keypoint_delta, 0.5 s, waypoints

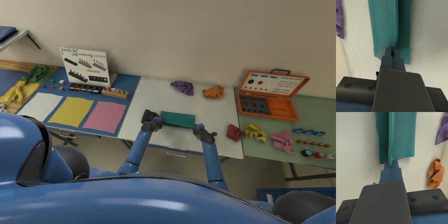R 203 849 401, -10 71 70, -9 -70 71, 3. L -47 850 450, 34 71 62, -33 70 -63, 5. Base. Head 10 58. Camera 1689, 0 85 53, 100 0 0

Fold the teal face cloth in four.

R501508496500496504501502497 L498507498496504500499497505 B500500500 E501500
